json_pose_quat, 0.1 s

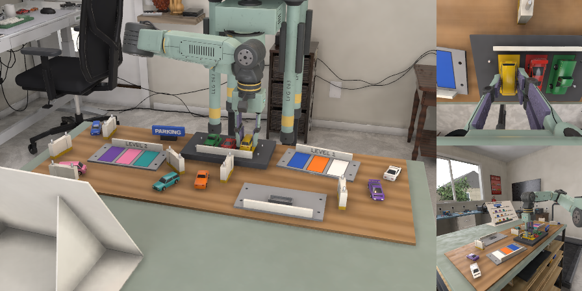R 530 87 58, 0 -1 -100, 0 -100 1, 29. Base. Camera 1725 356 646, -86 -26 -45, -28 96 -1
{"arm": {"position": [0.530, 0.087, 0.058], "rotation": [0.003, 1.000, 0.001, 0.001], "gripper": 0.029}, "base": [0.000, 0.000, 0.000]}

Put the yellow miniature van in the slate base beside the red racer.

{"arm": {"position": [0.530, 0.087, 0.051], "rotation": [0.002, 1.000, 0.001, 0.001], "gripper": 0.020}}
